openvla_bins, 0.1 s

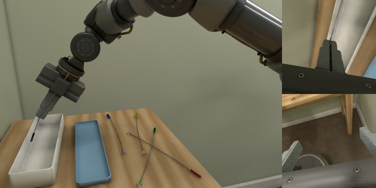R 553 -139 848, -79 61 -7, -27 -24 93, 110. L -259 50 590, -57 82 9, 79 50 36, 2. Camera 349, 0 -96 -30

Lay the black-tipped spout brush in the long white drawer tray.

128 128 128 128 128 128 255 122 128 127 128 128 128 11
